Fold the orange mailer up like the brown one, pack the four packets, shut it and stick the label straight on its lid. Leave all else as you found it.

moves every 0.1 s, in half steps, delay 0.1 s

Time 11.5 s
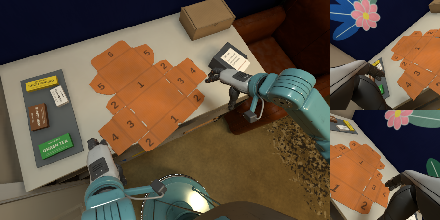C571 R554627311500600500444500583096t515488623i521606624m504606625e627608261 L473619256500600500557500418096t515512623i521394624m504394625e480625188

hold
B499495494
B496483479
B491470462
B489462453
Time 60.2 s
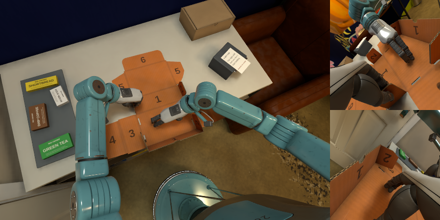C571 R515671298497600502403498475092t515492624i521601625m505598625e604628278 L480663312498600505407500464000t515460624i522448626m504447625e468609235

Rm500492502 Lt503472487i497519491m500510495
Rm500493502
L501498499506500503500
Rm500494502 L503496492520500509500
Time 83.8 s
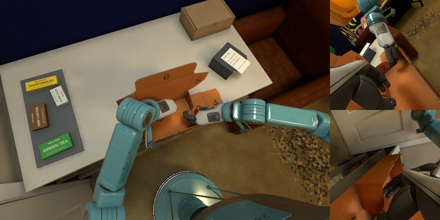C571 R539661303480585549407500462049t515515624i521578625m504579625e639619279 L509652298491599504416494446025t515473624i521433625m504433626e468624221

R473482493483500494500 L500590500
R487472501486500497500 L501580499
R516462516490504504500 L500560500
R540460526493508510500 L500542500
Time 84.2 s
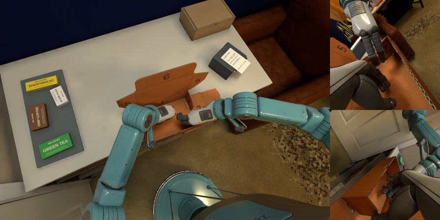C571 R535658302483590540407500463049t515515624i521578625m504579625e635618283 L509669298492600503416495446026t515474624i521432625m504433626e469627219

R561468530484512516500 L497528497
R575480530475512520500 L493528496497500503500
R596492528462514524500 Li500495502
R610502526453518527500e589462448 Li499494502
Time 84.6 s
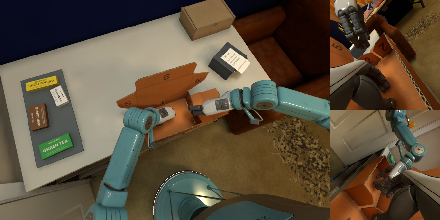C571 R547651307477592531406486470049t515515624i521578625m504579625e648611281 L510671298494600505416497446023t515474624i521437624m504434625e470628218

R616514523453520532500e576478435 Li499493502m501498500
R613526517460520537500 Li499492503
R606536513473520541500 Lt501500500m501497500
R596544506486522542500 Li500491503
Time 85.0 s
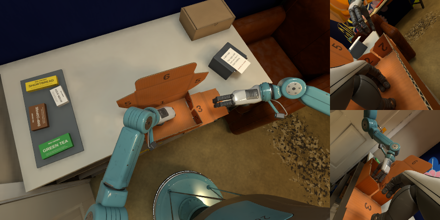C571 R570653310458591506409458492049t515515624i521578625m504579625e665604269 L510671298494600505416497446024t514474624i521437624m504433625e470628218

R596556500494526545500e499578391 Li500489503m499500500
R600566496500530548500e461610375
R576554492501524538500e452590407 Li500488503
R531528492e470542459 Li500487503m500501500
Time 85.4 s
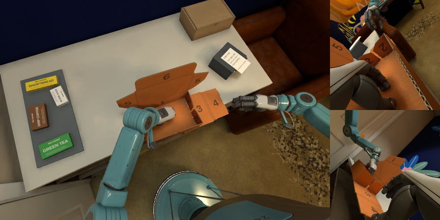C571 R590663312432572511428431510049t515515624i521578625m504579625e665619247 L510671298494600505416498446024t515474624i521437624m504432625e470628218

R501510499e492512492 Li501486503
Li501485503
hold
Li500484503
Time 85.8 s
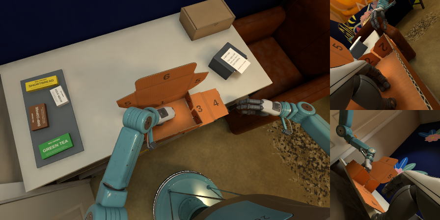C571 R594666310427567515434426513049t515515624i521578625m504579625e661624242 L510671298494600505416498446024t515474624i521436624m504433625e470628218

hold
R499504504 Li500483503
L494528497
Li500482503
hold
Li500481503
R499512501499500501500 Li500480503
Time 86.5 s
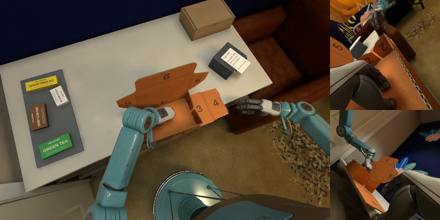C571 R594666311427567515434426513049t515515624i521578625m504579625e661624242 L510671298494600505416498446025t515474624i521435625m504433625e470628218

R499544499500504506500
R499572496501506507500 Li501480503
R499584493501506507500 Li501479503
R490576493501504507500
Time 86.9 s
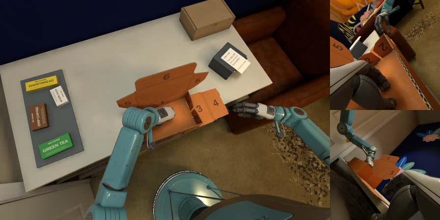C571 R594676310425564517438423514049t515515624i521578625m504579625e656629242 L509671298494600505416498446025t515474624i521435625m504433625e470628218

R472552491501504504500e465522507
R458524491 Li500478502
R459496493497500497500
R467476496497498494500 Li500478502
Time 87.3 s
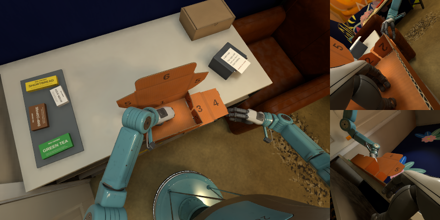C571 R588684308424562520440421515046t515515624i520575625m503576624e648634242 L509671298494600505416497446025t515474624i521435625m504433625e470628218

R469460497497496492500i501504501 Li500477502
R476448501499492487500m501509502 Li501475502
R476442504497488483500m502511503
R473442510496488479500m502512503 Li501474502
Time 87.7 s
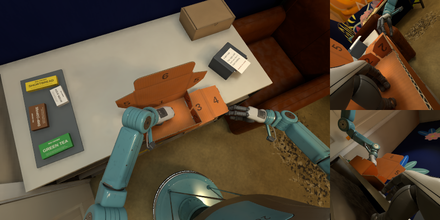C571 R585676308427566517436425515046t515515624i521579626m503572624e653631240 L509671298494600505416497446024t515474624i520435625m504433625e470628218

R469444514496484476500m502512502e547448547
R465444516494482475500m502511501 Li502474501
R462444516494480475500m501509501
R459448513497480475500
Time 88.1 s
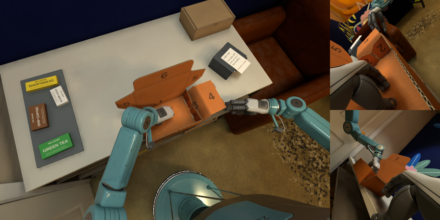C571 R579663309439579506422438507051t515515624i521579626m506581626e663619251 L508671299493600505416497446026t515474624i520432625m504433625e470628218

R456450510499478476500m498504501 Li503477501
R456454507500478477500m499499500 Li504477502
R453458507500476480500m499497499
R450464510501474484500m499496499 Li504478502
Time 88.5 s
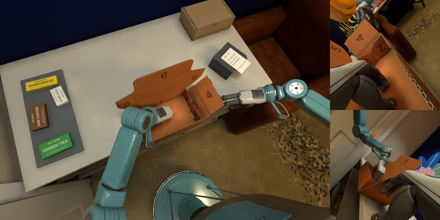C571 R571654310451587498413451496052t515515624i521579626m505584626e663612263 L508671299494600505416498445027t515474624i521430625m504433625e470628218

R448470513503474489500m499496499
R443476511507478493500m499497500 Li503486501
R441482511511482497500 Li502492501
R441488511513486499500m500499500 Li501498501
